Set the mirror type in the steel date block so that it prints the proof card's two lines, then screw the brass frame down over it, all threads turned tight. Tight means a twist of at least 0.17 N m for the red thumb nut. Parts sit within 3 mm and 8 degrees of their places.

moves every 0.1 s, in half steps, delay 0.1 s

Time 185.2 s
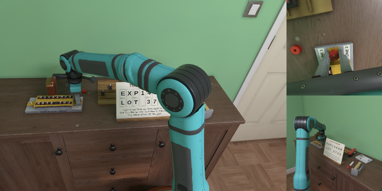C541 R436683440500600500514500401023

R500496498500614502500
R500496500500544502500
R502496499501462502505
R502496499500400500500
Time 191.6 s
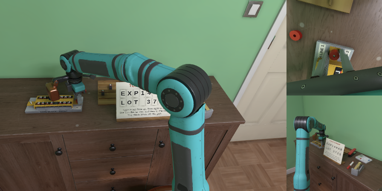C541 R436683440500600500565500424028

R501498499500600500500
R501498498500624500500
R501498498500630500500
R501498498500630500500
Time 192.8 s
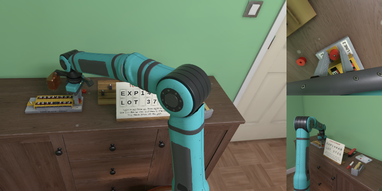C541 R436682440500600500495500400028

R502498500500370500500
R501496498500386500500
R501496498500458500500
R501496498499538502494
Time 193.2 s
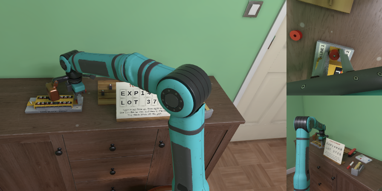C541 R436683440500600501565500424028

R501498499499600501500
R501498498500624500500
R501498498500630500500
R503498499500630500500
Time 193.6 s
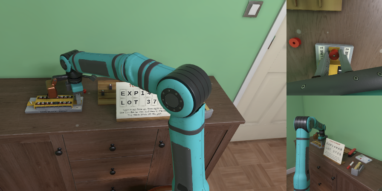C541 R436682440500600500542500409024

R502498498502630500497
R502496498502614500497
R502496500500544500500
R502496499500462500504
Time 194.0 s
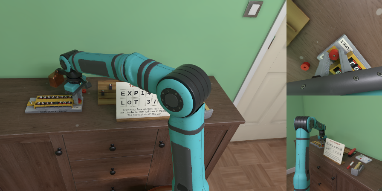C541 R436683440500600500459500409024

R502496499500400500500
R502496499501376502500
R501496498500370502500
R502496498500370500500
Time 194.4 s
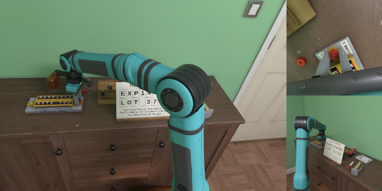C541 R436682440500600500494500400024

R500498498500370500500
R501498498500386500500
R501498498500456500500
R503496500500538500493
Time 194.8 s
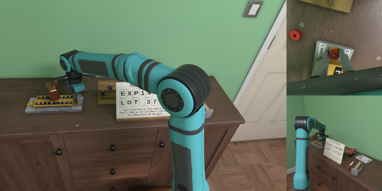C541 R436683440500600500564500424028

R501496499500600500500
R501496498500624500500
R501496498500630500500
R501496498502630501500
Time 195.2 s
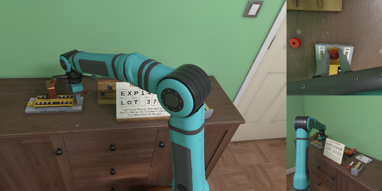C541 R436683440500600500542500409023

R500496500502630500500
R500496500502622500500
R502496500500586502500
R502496499501544502500
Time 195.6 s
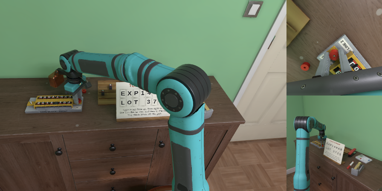C541 R436683440501600500458500409023

R502496499501514502500
hold
hold
R502496499500458500505
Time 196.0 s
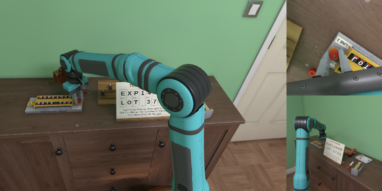C541 R436683440500600500441500419023

R502496499500414500500
R502496499500380500500
R501498497500372500500
R501498498500372500500
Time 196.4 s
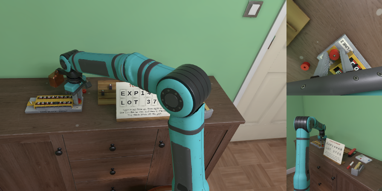C541 R436682440500600500476500403028

R500498498500372500500
R500496498500372502500
R501496498499384502500
R503496499500456500500
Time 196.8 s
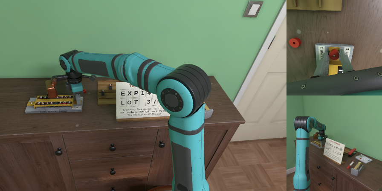C541 R436683440500600500550500413028

R503498500500538500494
R501498499500602500500
R501498498500624500500
R501498498500630500500
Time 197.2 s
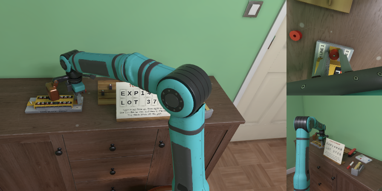C541 R436682440500600500558500418024

R501498498500628500497
R502498498502630500500
R502498498502614500500
R502498500500544500500
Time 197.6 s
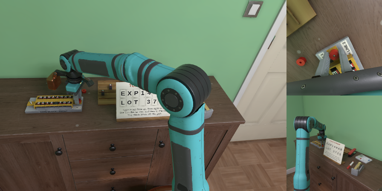C541 R436682440500600500476500403024

R502498499500462500504
R502498499501400502500
R501496497501376502500
R501496498500370500500
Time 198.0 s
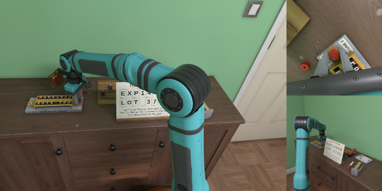C541 R436683440500600500476500403028

R502496498500370500500
R500498500500372500500
R503496499500386500500
R501496498500456500500
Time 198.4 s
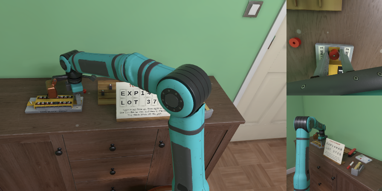C541 R436683440500600500550500413028

R501496498500538500494
R501498499500600500500
R501498498500624500497
R501498498500630500500
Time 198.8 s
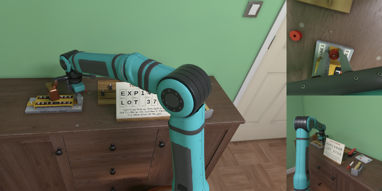C541 R436682440500600500550500413024

R501498498500630500500
R502498498500630500500
R502498498502616500500
R502498500502544501500
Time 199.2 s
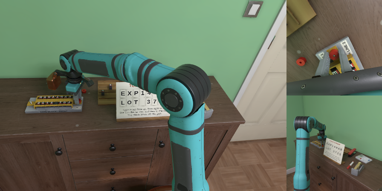C541 R436682440501600500476500403024

R502498499501462502504
R502498499500398500500
R501496497500376500500
R501496498500370500500
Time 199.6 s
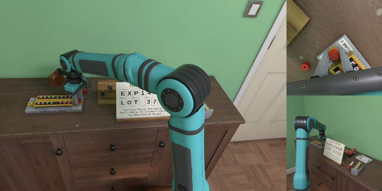C541 R436683440500600500476500403028

R502496498500370500500
R502498500500370500500
R500498500500386500500
R501496498500458500500
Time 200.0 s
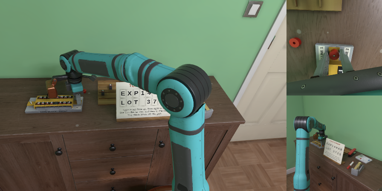C541 R436682440500600500550500414028

R501496498500540500494
R503496497500600500500
R501498498500624500500
R501498498500628500500
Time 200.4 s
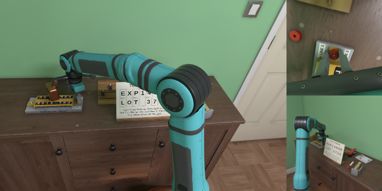C541 R436682440500600500550500413024

R503498499500630500497
R502498498502628500500
R502496498502616502500
R501496498500544502500
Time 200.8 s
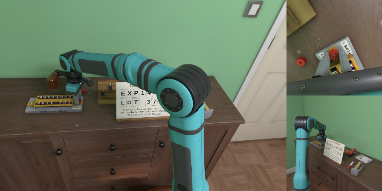C541 R436682440501600500485500401024

R502496499500462500504
R502496499500400500500
R502498499500376500500
R501498498500370500500
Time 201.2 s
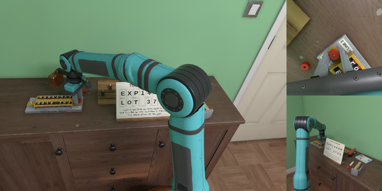C541 R436682440500600500467500406028

R502498498500370500500
R500496498500370500500
R503496499500386500500
R501496498500456500500
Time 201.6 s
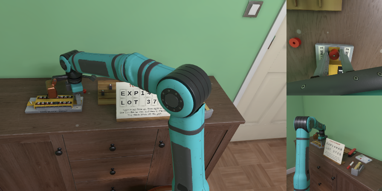C541 R436683440500600500550500413028

R501498498500538500494
R501498499500600500500
R501498498500624500500
R503498499500630500500
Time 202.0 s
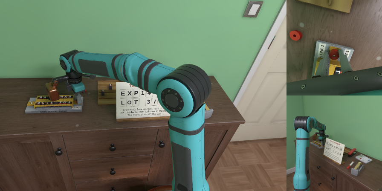C541 R436682440500600500550500413024

R503498499500630500500
R502498498502630500497
R502496498502622500500
R501496498502586501500
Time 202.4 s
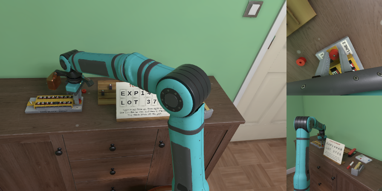C541 R436682440501600500476500403024

R502496499501546502500
hold
R502496499500502500500
hold
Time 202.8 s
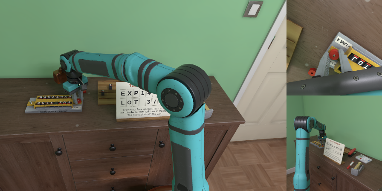C541 R436683440500600500441500419024

R502496499500492500504
R502496499500456500500
R502498499500416500500
R501498497500386500500
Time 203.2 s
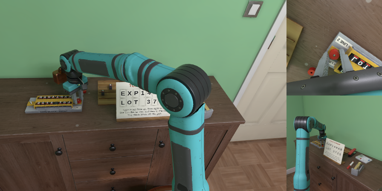C541 R436682440500600500443500418028

R501498497500374500500
R501496498500372500500
R502496498500370500500
R502496498500370500500
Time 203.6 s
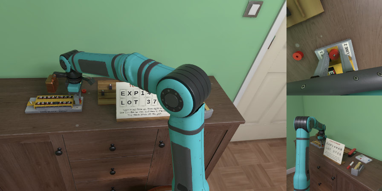C541 R436683440500600500514500401028

R503498499500384500500
R503498499500456500500
R501498498500540500494
R501496499500602500500
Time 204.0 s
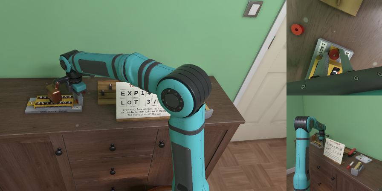C541 R436682440500600500570500428028

R501496498500624500500
R501496498500628500500
R501496498501630503500
R500496498502630502500
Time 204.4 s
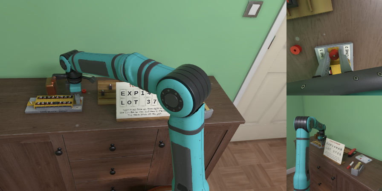C541 R436683440501600500514500401023

R500496498502616502500
R502496500500544500500
R502496499500462500505
R502496499500398500500
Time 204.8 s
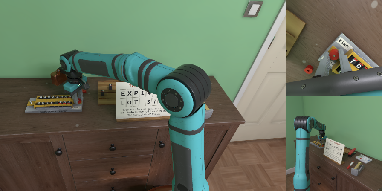C541 R436683440500600500451500413023

R501496497500376500500
R501498498500370500500
R502498498500372500500
R502498498500370500500
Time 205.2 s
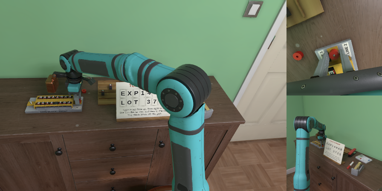C541 R436682440500600500504500400028

R503496499500386500500
R501496498500456500500
R501496498500538500493
R501498499500600500500
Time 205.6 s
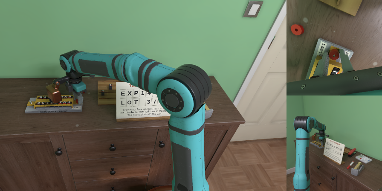C541 R436682440500600500570500429028

R501498498500624500500
R501498498500630500500
R503498499500630500500
R502498498500630502500
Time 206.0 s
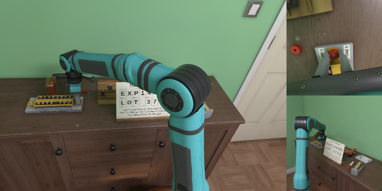C541 R436682440501600500514500401024

R502498498500614502500
R501498498500544500500
R502498499502462499510
R502498499502400499504
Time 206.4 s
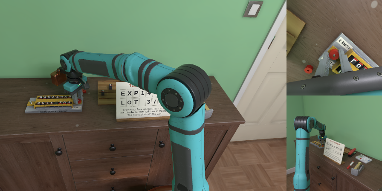C541 R436682440500600500452500412024

R502496499500376500500
R501496498500370500500
R502496498500370500500
R502496498500370500500
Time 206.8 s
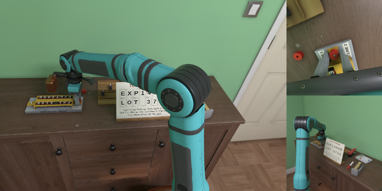C541 R436682440500600500514500401028

R503496499500386500500
R501498498500456500500
R501498498500538500493
R501498499500600500500
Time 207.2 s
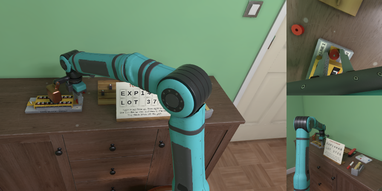C541 R436682440500600501570501429028

R501496498499624502500
R501496498499630502500
R501496498500630500500
R502496498500630500500
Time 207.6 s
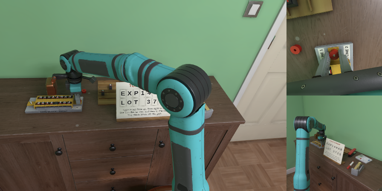C541 R436683440500600500514500401023

R502496498500616500500
R502496500500544500500
R502496499500462500505
R502496499501400502500
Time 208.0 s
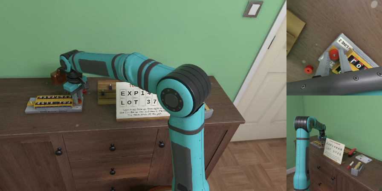C541 R436683440500600500451500413023

R501496497501376502500
R501498498500370500500
R502498498500370500500
R502498500500370500500
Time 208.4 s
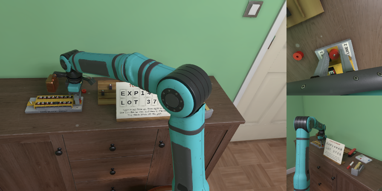C541 R436682440500600500514500401028

R503496499500386500500
R501496498500456500500
R501498498500538500494
R501498499500600500500
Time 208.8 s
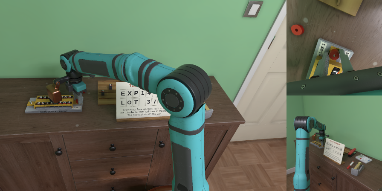C541 R436682440500600500569500428028

R501498498500624500500
R501498498500630500500
R501498498500630500496
R500498498502630500500
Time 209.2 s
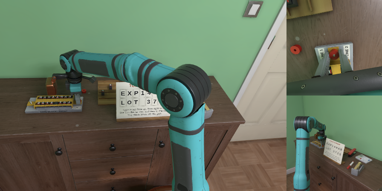C541 R436682440500600500514500401024

R502498498502622500500
R502498500502586500500
hold
R502498499500514500500
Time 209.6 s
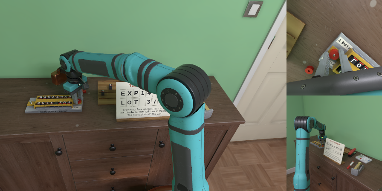C541 R436682440500600500446500416024

hold
hold
R502498499501458502510
R502498499501414502504
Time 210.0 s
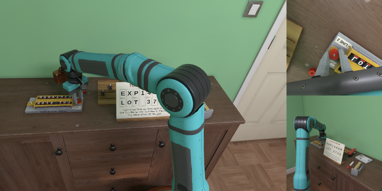C541 R436682440501600500441500419024

R502498499500382500500
R501496497500372500500
R501496498500372500500
R502496498500370500500
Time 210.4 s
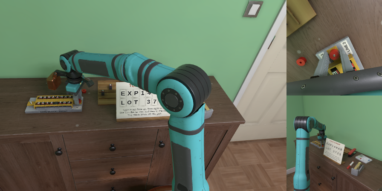C541 R436683440500600500495500400028

R502496498500372500500
R501498498500386500500
R501498498500456500500
R501498498500538500493
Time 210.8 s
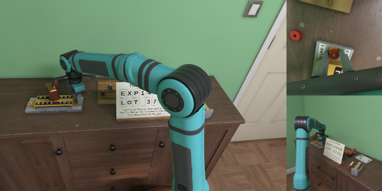C541 R436682440500600500558500418028

R501496499500600500500
R501496498500624500500
R501496498500630500500
R503496499499630502500
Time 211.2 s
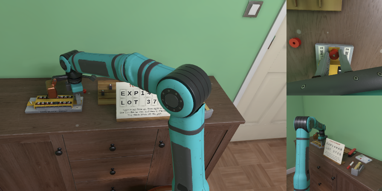C541 R436683440500600500541500409023

R502496498500630502500
R502496498502614500500
R502496500502544500500
R502496499502462499505
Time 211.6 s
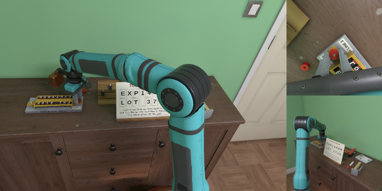C541 R436683440500600500459500409023

R502496499500400500500
R501496497500376500500
R501498498500370500500
R502498498500370500500
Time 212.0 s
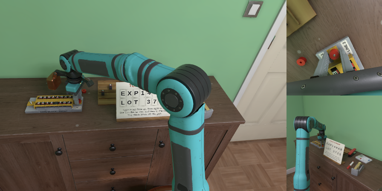C541 R436682440500600500485500401028

R502498498500370500500
R503496499500386500500
R501496498500456500500
R501496498500538500493
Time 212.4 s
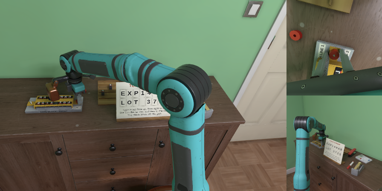C541 R436683440500600501565500424028

R501498499499600501500
R501498498499624502500
R501498498500630500500
R503498499500630500497
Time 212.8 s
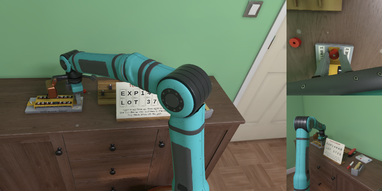C541 R436682440500600500533500405024

R502498498500630500500
R502498498500614500500
R501498498500544500500
R502498499500462500504
